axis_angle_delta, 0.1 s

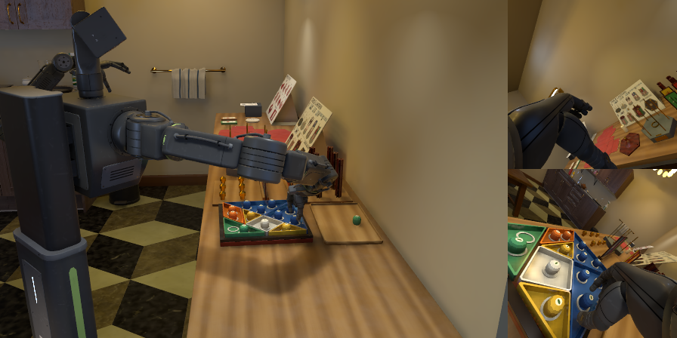R 455 -365 66, 4 12 -99, 44 89 12, 23, tips 12 14 104, 13 64 106, 6 36 62, -9 34 56, -18 33 50. L 397 430 398, 61 -22 -76, -72 26 -64, 81, tips 13 10 103, 18 -89 104, 3 -90 105, -11 -90 102, -24 -88 86. Base. Camera -541 -1108 606, 70 64 -31, 67 -74 0

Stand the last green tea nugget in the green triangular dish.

right position: 6.9 -4.5 0.0; rotation: 0.07 -0.09 -0.99 18.6; gripper: 2.3; thumb: 0.0 0.0 0.0; index: 0.0 0.0 0.0; middle: 0.0 0.0 0.0; ring: 0.0 0.0 0.0; little: 0.0 0.0 0.0
left position: 0.0 0.0 0.0; rotation: -0.89 0.44 -0.09 0.1
base: 0.0 0.0 0.0
